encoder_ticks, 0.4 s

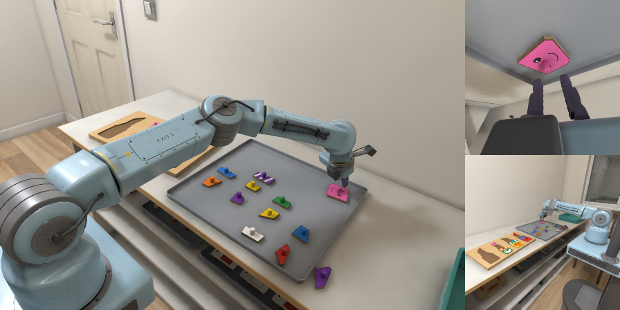R joints -3 84 -67 52 64 66 132, 787 -237 59, 36 -13 -92, 33 94 0, 26. Torso joints 519. Base. Camera -11 -458 637, 64 54 -55, 66 -75 4
2012,2998,1287,2638,2771,2796,3550,26,519,0,0,2048

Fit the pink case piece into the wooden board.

2018,3015,1295,2626,2780,2779,3555,26,518,0,0,2048
